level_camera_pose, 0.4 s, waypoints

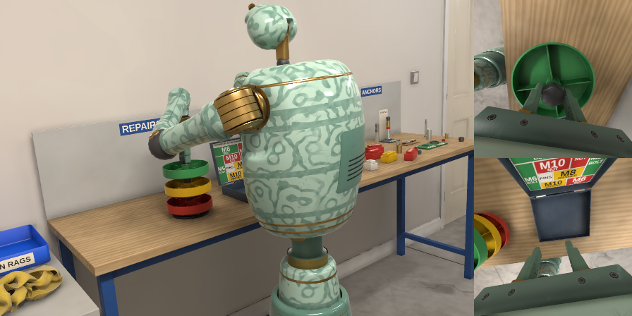R 22 290 1727, 0 100 0, 77 0 64, 48. L -214 324 1574, 0 100 0, -50 0 86, 40. Base. Camera 532, -2 21 98, 100 8 0
R505573682500600500577500564048 L447581644500600500450500586040 B500500500

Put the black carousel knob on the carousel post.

R506572682 L446580644500600500445500584052
